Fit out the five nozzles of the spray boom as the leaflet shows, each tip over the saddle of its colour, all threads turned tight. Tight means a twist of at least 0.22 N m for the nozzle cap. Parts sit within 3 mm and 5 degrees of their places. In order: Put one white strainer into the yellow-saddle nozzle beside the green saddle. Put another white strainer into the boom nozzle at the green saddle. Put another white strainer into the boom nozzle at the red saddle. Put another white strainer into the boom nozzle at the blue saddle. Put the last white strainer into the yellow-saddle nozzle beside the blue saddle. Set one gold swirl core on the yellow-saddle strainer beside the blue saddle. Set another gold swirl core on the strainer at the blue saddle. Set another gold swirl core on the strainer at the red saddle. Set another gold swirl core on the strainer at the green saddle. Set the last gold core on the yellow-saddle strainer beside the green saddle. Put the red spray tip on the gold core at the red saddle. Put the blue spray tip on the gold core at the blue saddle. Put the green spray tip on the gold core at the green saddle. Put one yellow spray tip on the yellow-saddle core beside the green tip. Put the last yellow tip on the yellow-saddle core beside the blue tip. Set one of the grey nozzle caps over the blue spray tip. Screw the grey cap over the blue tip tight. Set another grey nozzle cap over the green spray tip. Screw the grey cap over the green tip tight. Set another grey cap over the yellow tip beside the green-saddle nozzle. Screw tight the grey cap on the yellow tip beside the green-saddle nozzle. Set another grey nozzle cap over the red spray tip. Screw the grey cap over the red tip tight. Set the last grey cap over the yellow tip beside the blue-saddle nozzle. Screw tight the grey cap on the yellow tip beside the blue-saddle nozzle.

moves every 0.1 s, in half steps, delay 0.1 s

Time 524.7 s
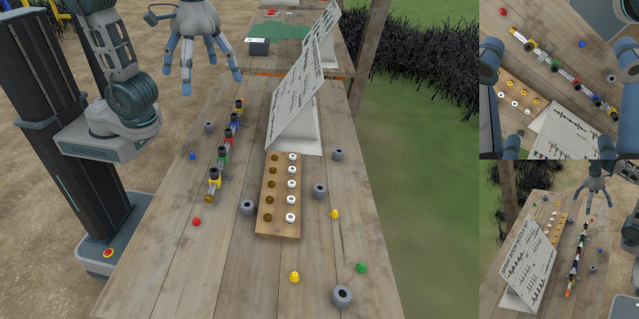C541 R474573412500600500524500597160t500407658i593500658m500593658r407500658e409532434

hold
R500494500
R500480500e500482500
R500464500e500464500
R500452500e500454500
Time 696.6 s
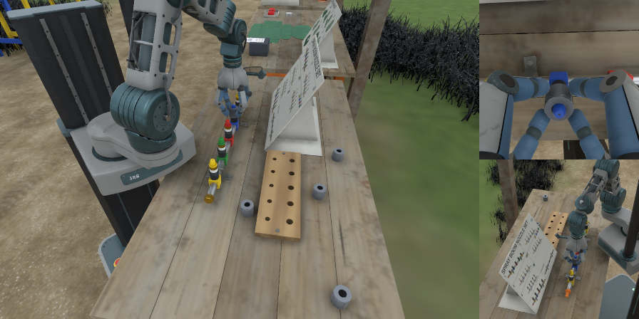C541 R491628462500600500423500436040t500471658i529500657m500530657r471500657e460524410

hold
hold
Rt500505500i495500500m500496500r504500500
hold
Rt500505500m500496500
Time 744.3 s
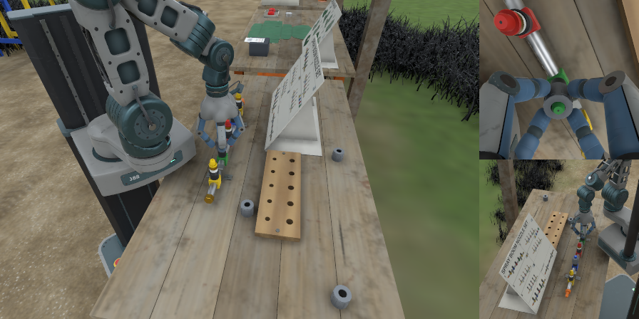C541 R483627413500600500534500406036t500472657i527500656m500527657r472500657e439517377

R500500500501388501500t500499500i501500500r499500500
R500500500500388500500
R500500500500388500500
R500500500500388500500i501500501m500501501r499500500
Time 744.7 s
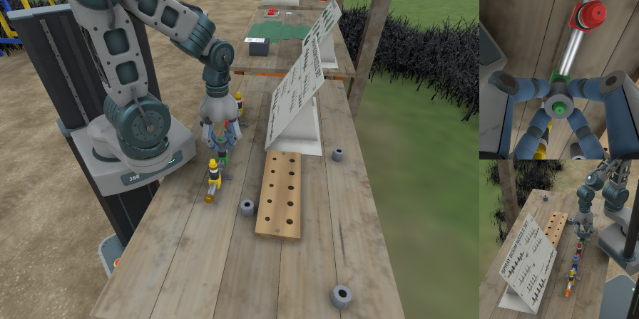C541 R483627413500600500591500459037t500472657i528500657m500527657r472500658e439517377

R500500500500388500500t500499500m500502501
R500500500500386500500
R500498500500386500500i501500500
R500498500500388500500
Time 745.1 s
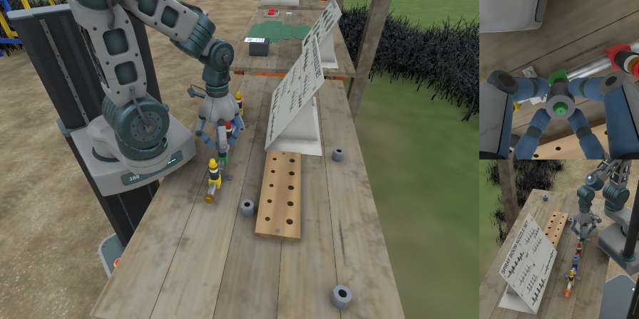C541 R483627413500600500593500538039t500471657i529500657m500529657r471500658e439517377

R500500500500388500500
R500502500500388500500
R500500500500388500500
R499500499500388500500
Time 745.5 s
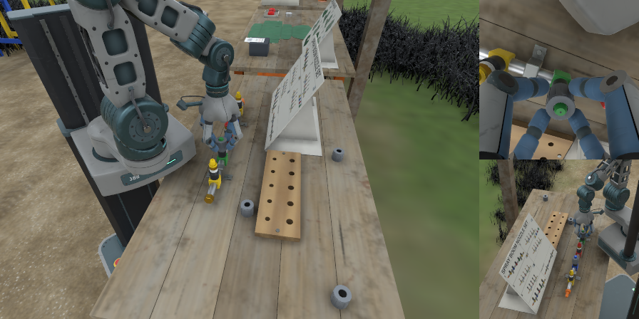C541 R483627413500600500538500593039t500471657i529500657m500529657r471500658e439517377

R499500499500388500500
R500500500500388500500
R500500500500388500500
R500500500499388499500
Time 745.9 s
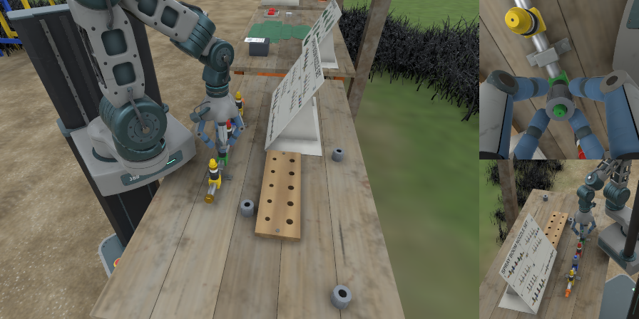C541 R483627413500600500459500591039t500471657i529500657m500529657r471500658e439517377

R500500500499388499500
R500500500500388500500
R500500500500388500500
R500498500500388500500
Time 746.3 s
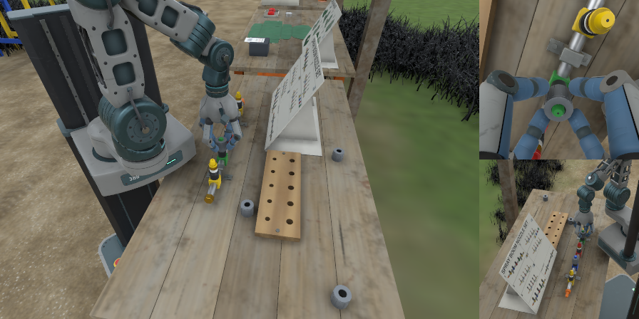C541 R483627413500600500406500534039t500471657i529500657m500529657r471500658e439517377

R500498500500388500500
R500500500500394500500
R500500500500432500500
R500500500500472500500
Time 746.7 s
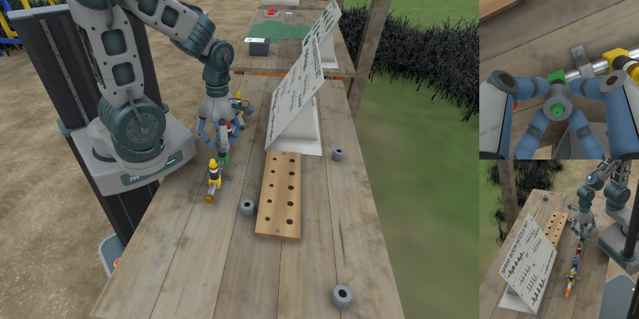C541 R483627413500600500406500467039t500471657i529500657m500529657r471500658e439517377

hold
hold
Rt500505500i496500500m500495500r505500500
hold
Rt500505500i496500500m500495500r505500500
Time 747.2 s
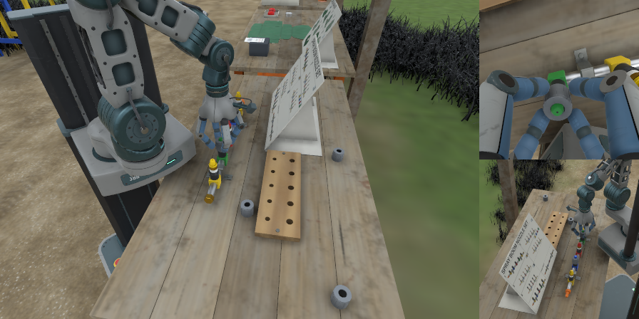C541 R483627413500600500406500465035t500473657i528500657m500527657r473500658e439517377

Rt500505500i496500500m500495500r500500499
Rt500499500i496500500m500499500r500500499
Rt500499499i496500500
Rt500499499i495500500m500500499
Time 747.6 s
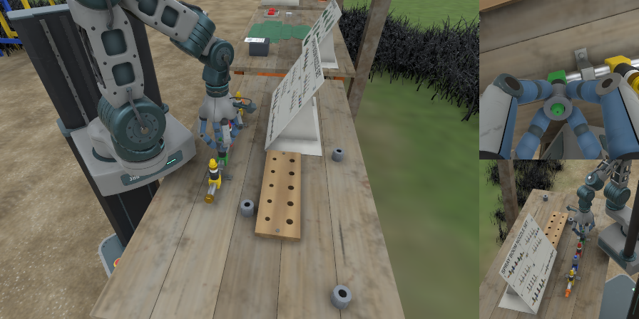C541 R483627413500600500406500465031t500474657i523500658m500525658r473500657e439517377

Rt500505499i497500499m500494498r504500499
Rt500510497i489500495m500486494r512500495
Rt500511495i486500492m500483492r516500493
R500500500500508500500m500484493
R500500500500544500500t500510496
R500498500500586500500i486500493
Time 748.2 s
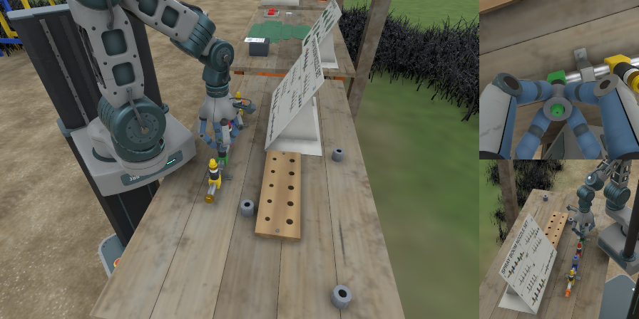C541 R483627413500600500403500476027t500476657i521500657m500523657r474500657e439517377

R500498500500608500500t500511496i485500493m500483492r516500493
R500500500500612500500t500512495i483500492m500480491r518500492
R500500500500612500500t500513494i481500490m500478489r520500490
R501500499499614499500
